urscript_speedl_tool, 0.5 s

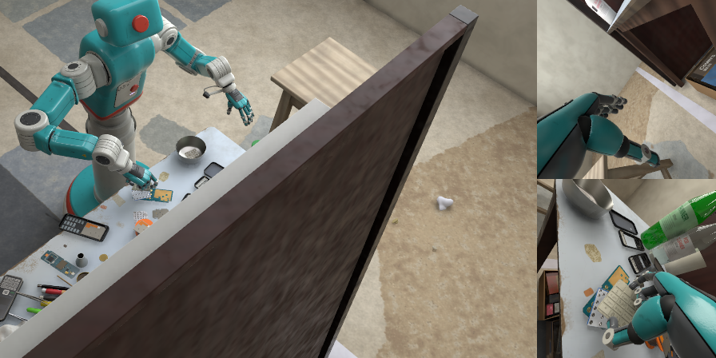R -160 1468 1108, 1 100 0, 100 -1 -8, 27, tips 11 6 73, 10 56 73, 4 29 42, -7 29 37, -14 27 34. L 88 1563 1470, 13 99 -11, -74 17 65, 63, tips 10 8 81, 14 -69 82, 3 -70 83, -8 -70 80, -19 -69 68. Camera 2251, 9 78 62, 99 -12 0

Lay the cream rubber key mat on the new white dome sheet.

speedl(in_tool([0.002, -0.009, 0.002, 0.01, -0.01, -0.08]), a=5) # right
rq_move(205) # right
set_thumb([0.000, 0.000, 0.000]) # right
set_index([0.000, 0.000, 0.000]) # right
set_middle([0.000, 0.000, 0.000]) # right
set_ring([0.000, 0.000, 0.000]) # right
set_little([0.000, 0.000, 0.000]) # right
speedl(in_tool([0.000, 0.000, 0.000, 0.00, 0.00, 0.00]), a=5) # left
rq_move(0) # left
set_thumb([0.000, 0.000, 0.000]) # left
set_index([0.000, 0.000, 0.000]) # left
set_middle([0.000, 0.000, 0.000]) # left
set_ring([0.000, 0.000, 0.000]) # left
set_little([0.000, 0.000, 0.000]) # left
